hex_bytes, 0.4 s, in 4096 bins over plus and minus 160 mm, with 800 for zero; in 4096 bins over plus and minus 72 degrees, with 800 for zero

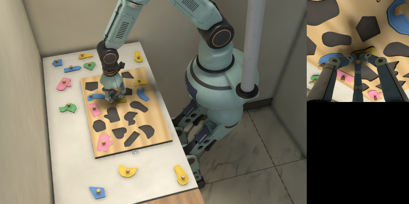R -170 1068 995, 1 100 1, 56 0 -83, 9, tips 0 -12 146, 11 6 146, -11 7 146. Base. Camera 1103, 0 74 67, 100 0 0

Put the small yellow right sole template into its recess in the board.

7FF800838800800800FFF8007B582386383582F79884683A800800800
